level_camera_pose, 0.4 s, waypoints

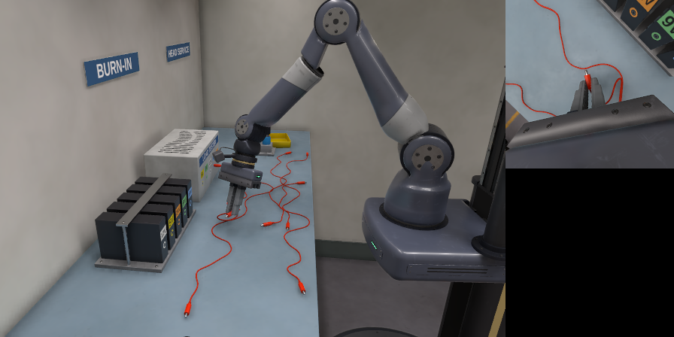R -52 478 907, -22 93 -29, -80 0 60, 9. Camera 557, 0 37 93, 100 -1 0
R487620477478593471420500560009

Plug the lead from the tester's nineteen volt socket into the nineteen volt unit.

R484618485468593483453500588000
